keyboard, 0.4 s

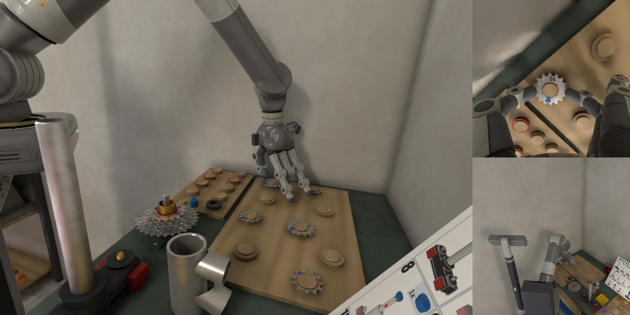R 118 293 690, 9 99 5, 49 0 -87, 50, tips 0 -38 164, 30 114 166, 0 35 166, -30 115 165. Camera 320, 1 31 95, 100 -4 0

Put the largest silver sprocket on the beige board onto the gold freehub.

> a1 r6 s1 x15 thumb 0 4 -2 index 0 -6 5 middle 0 -5 -3 ring 0 -10 7
